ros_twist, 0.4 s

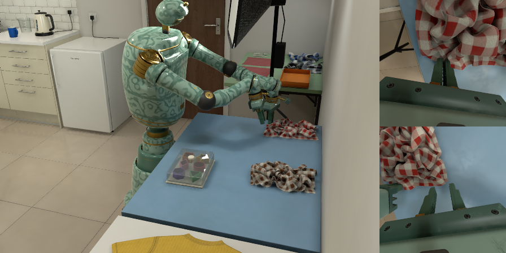R 583 4 863, 31 0 -95, 1 -100 0, 29. L 610 149 794, 2 -1 -100, -35 -94 0, 4. Base. Camera 777 -1720 1638, -29 86 -43, 95 31 -2

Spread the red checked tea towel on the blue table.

right_twist: {linear: {x: 0.000, y: 0.000, z: 0.000}, angular: {x: 0.00, y: 0.00, z: 0.00}}
right_gripper: {position: 0.029}
left_twist: {linear: {x: 0.001, y: 0.002, z: 0.005}, angular: {x: -0.01, y: -0.01, z: 0.02}}
left_gripper: {position: 0.000}
cmd_vel: {linear: {x: 0.000, y: 0.000}, angular: {z: 0.000}}
